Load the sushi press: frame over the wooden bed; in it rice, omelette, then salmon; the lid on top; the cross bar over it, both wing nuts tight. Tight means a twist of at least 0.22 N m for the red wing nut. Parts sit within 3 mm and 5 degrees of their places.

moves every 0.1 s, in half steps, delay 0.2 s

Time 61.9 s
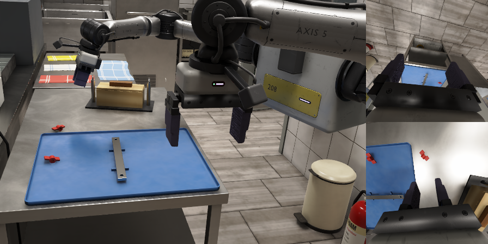C523 R416602559469595488465500594036e487558623 L512564380498600501404498473094e595526382

R529504457500470500500
R537506448500464500500
R540508442500460500504
R542512441500460500500
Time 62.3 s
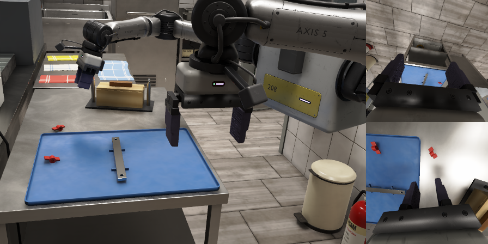C523 R421603551472594483448500585036e486558622 L512564380498600501404498473094e595526382

R542514444500460500500
R543516443499460498500
R542518441499460498500
R542520441500460500500
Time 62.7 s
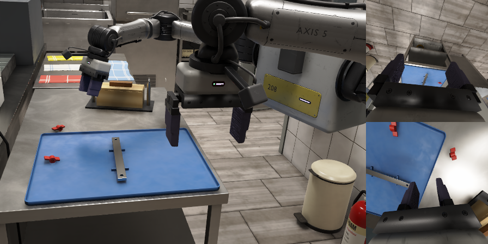C523 R430605540478595476426500567040e484559620 L512564380498600501404498473094e595526382

R542522441498460501500e485498476
R542526444500460500500
R542528444500460500500
R542532444499460498500
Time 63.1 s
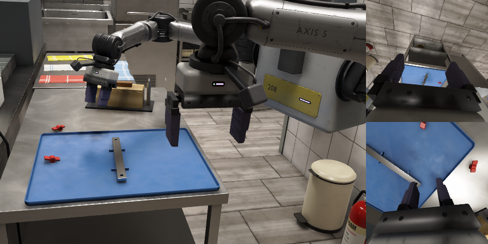C523 R439610528486594470410500543040e480559615 L512564380498600501404498473094e595526382

R543534443499460498500
R543536446500460500500
R545538444500460500500
R542542444500460500500
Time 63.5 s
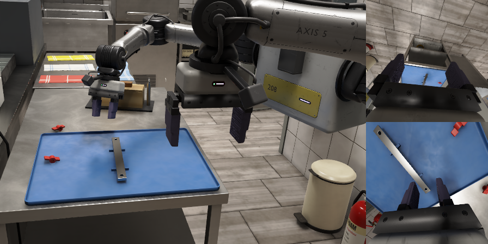C523 R447617516495594467401500516040e476562608 L512564380498600501404498473094e595526382

R542544444500460500500e476510450
R540542448497464500500
R535538455499468498500
R524528469500478500500
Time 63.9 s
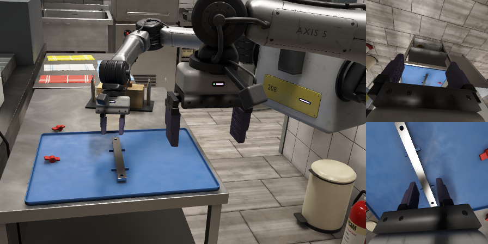C523 R455625506503594467400500491040e472564600 L512564380498600501404498473094e595526382

R514516480500486500500
R506506492500492500500
R503504497
hold
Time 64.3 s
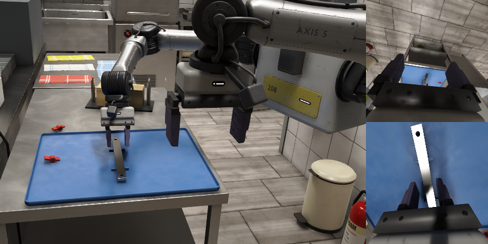C523 R459630500508594468403501476040e469566593 L512564380498600501404498473094e595526382

hold
hold
R500508500e500496497 Le500492497
R499520498498500501500
R499532498
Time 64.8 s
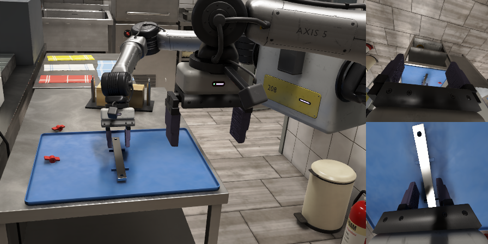C523 R460630500509594468403501476040e469566593 L512564380498600501404498473094e595526382

R500540500
R500530500
R500518500
hold
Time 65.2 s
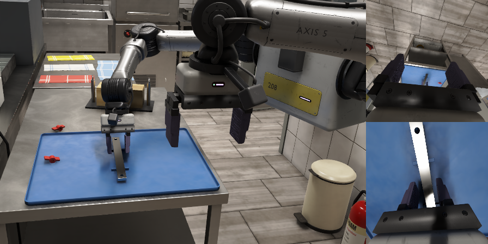C523 R459636500508594467403500476040e469569592 L513564380498600501404498473094e595525381

hold
hold
R500500500500502500460
hold
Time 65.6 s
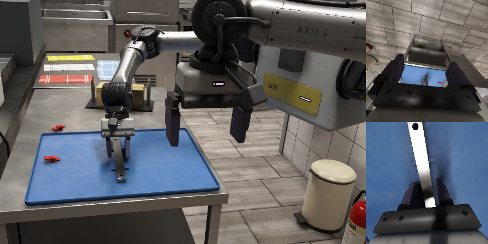C523 R459638500508594467403500476040e469569591 L512564380498600501404498473094e595525381

hold
hold
hold
hold
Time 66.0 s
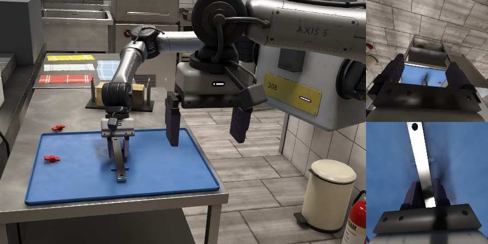C523 R459638500508594467403500477024e469569591 L512564380498600501404498473094e595525381

hold
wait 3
R498490501
R500478506500502500500
R495460519500508500500
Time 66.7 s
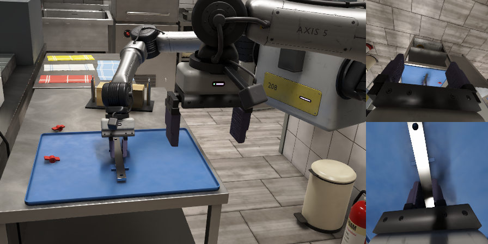C523 R460638500508594467403500477024e469569591 L512564380498600501404498473094e595525381

R491448539500516500500
R486444564500528500500
R486450583500536500500
R485458594500540500500
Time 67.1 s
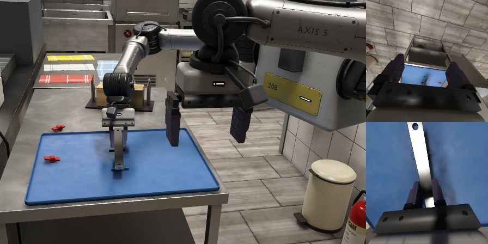C523 R458629507504594466401500488024e472565600 L512564380498600501404498473094e595525381

R483460595500540500500
R480462595500540500500
R482464596500542500500
R483468595500542500500
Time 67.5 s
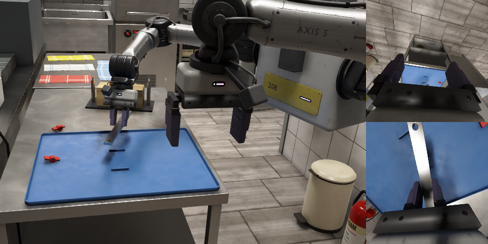C523 R455620526494594467401500516024e483562618 L513564380498600501404498473094e595525381

R485468597500542500500
R482470596500540500500
R482472596500540500500
R482474596500542500500
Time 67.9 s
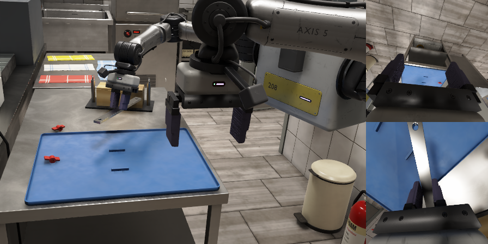C523 R452614546485594470411500545024e496561632 L513564380498600501404498473094e595525381

R483476598502542499500e564502545
R483478598502542499500e562508542 Le497504500
R485480597500542500500
R485480597498540501500
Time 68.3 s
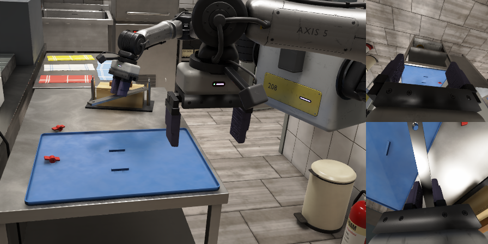C523 R449610564478594475425500566024e506560640 L513564380498600501404498473094e595525381

R484484599500540500500
R483484598500542500500
R483486598502542499500e545506519
R483486598500542500500e538508515
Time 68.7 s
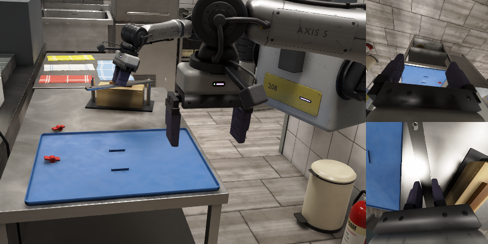C523 R445606586471594483451501587024e520562648 L513564380498600501404498473094e595525381

R485488597500542500500e538508515
R486492598501542502500
R486496595501540502500
R487502581500534500500
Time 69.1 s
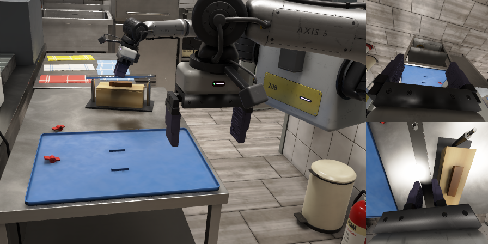C523 R443605603468594491475501597024e526563650 L513564380498600501404498473094e595525381

R490508563500526500500
R494512539500516500500
R497512518
R500508506500502500500
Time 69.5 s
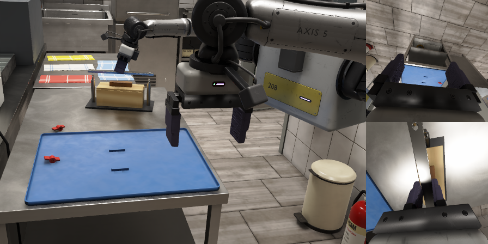C523 R440606620466594499498501600024e531562652 L513564380498600501404498473094e595525381

R498504501
hold
R500500500
hold
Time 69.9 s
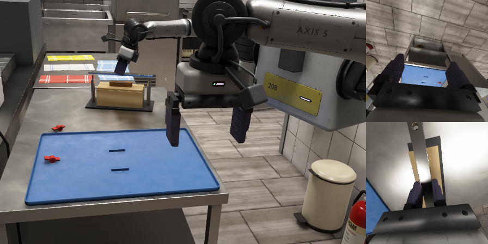C523 R440608620466594499499501600024e532562652 L513564380498600501404498473094e595525381

hold
hold
R499498498502500499500
R499500498
R499502498
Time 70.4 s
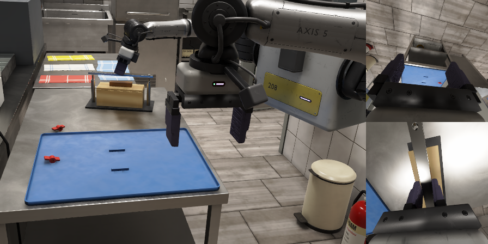C523 R440608620466594499499501600024e531562652 L513564380498600501404498473094e595525381

R500502500
R500502500
R501502502
R500504503e503508500
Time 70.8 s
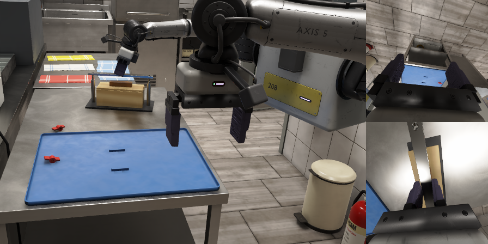C523 R440609620467594500499500600024e531562652 L513564380498600501404498473094e595525381

R498504501
R497502500
R499502498
R500502500
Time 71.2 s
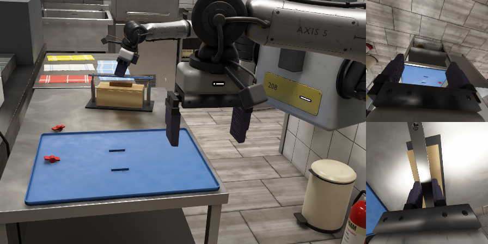C523 R440610620467594500499500600024e531563652 L513564380498600501404498473094e595525381

R500504500
hold
hold
hold
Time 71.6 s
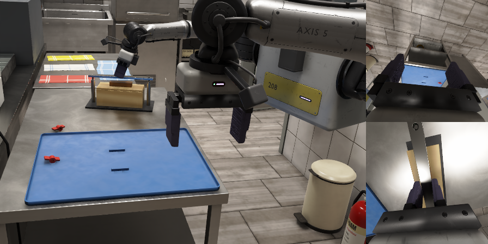C523 R440611620467594500499500600024e531563652 L513564380498600501404498473094e595525381

R500504500
R500510500
R500514500
R498516501500502500512
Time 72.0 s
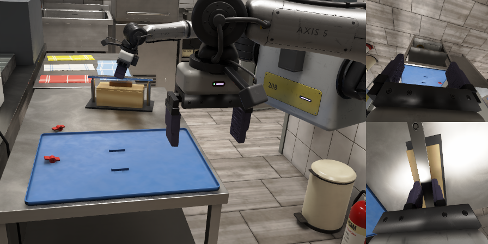C523 R440612620467594500499500600024e531563652 L513564380498600501404498473094e595525381

hold
R500502500
hold
hold
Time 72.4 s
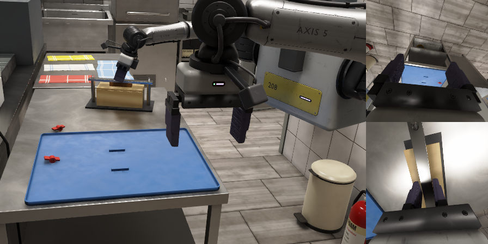C523 R440615620467594500500500600031e531563651 L512564380498600501404498473094e595525381

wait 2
R500490500
R499478498
R493466488500504500500
R481462471500508497500
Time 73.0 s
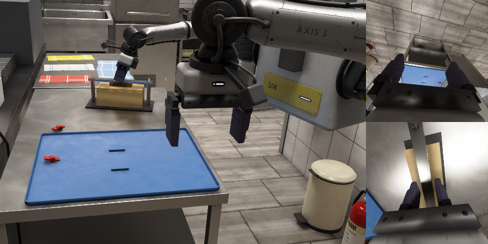C523 R440614620467594500500500600036e531563652 L512564380498600501404498473094e595525381

R465472446499514493500
R451488426498520488516
R444506411498524486500
R440516407498526486500
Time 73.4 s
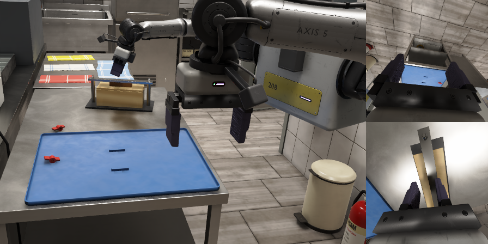C523 R437607615469595502505500600036e525562650 L513564380498600501404498473094e595525381

R441526406497528487500
R441530406497528487500
R443534407497526487500
R441538408495526488500
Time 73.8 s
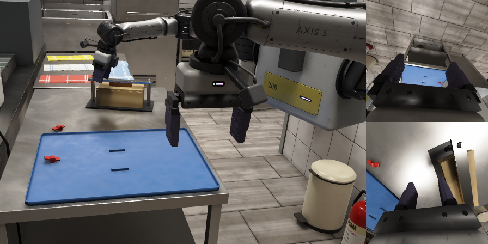C523 R425610596479598505523500597052e503560638 L512564380498600501404498473094e595525381

R442544410495526488500
R445550410494524490500e425508404 Le498500501
R445554410494524490500
R446552414494524490500
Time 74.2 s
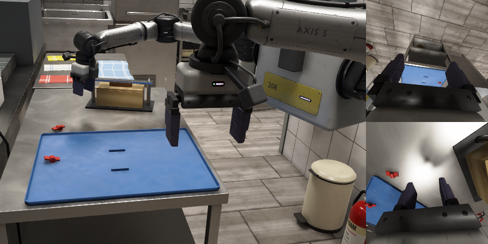C523 R413618578489599505541500591052e485561621 L512564380498600501404498473094e595525381

R450554422495522491500
R458550431495520494500
R471536454496514495500
R482522473497508497500
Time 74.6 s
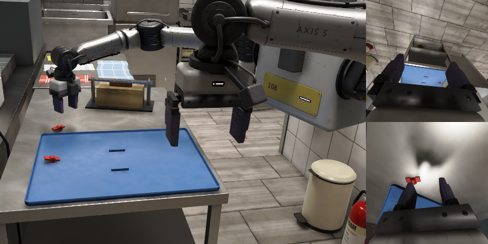C523 R400630558498600502557500582052e470567595 L512564380498600501404498473094e595525381

R491510489
R496504495
hold
hold
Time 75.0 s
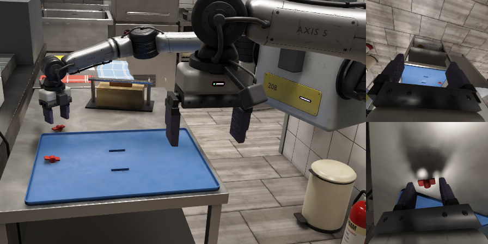C523 R397634553500600500562500579052e468569588 L512564380498600501404498473094e595525381

R497510500
R497520500
R497534500
R500538500
R500530500
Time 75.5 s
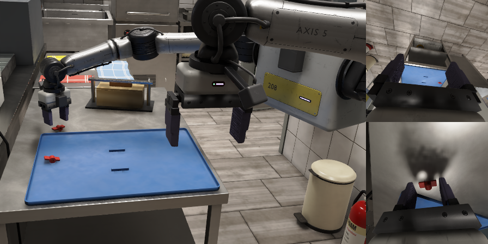C523 R397637553500600500562500579052e468571587 L512564380498600501404498473094e595525381

R500516500
hold
R500502500
R500500500500500500460
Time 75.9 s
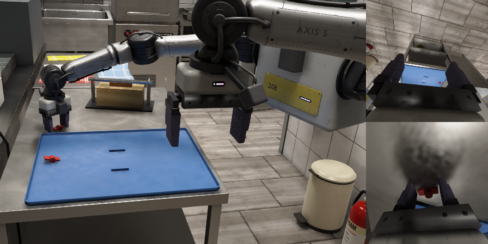C523 R397642553500600500562500579052e468573585 L512564380498600501404498473094e595525381

R500502500500500500460
R500500500500500500460
R499500498500500500460
R500500500500500500490
R500500500500500500490
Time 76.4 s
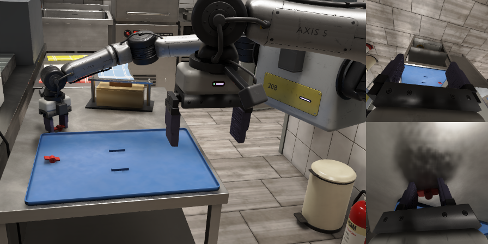C523 R397643553500600500562500579044e468573585 L512564380498600501404498473094e595525381

R500500500500500500490
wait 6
R502500499
hold
hold
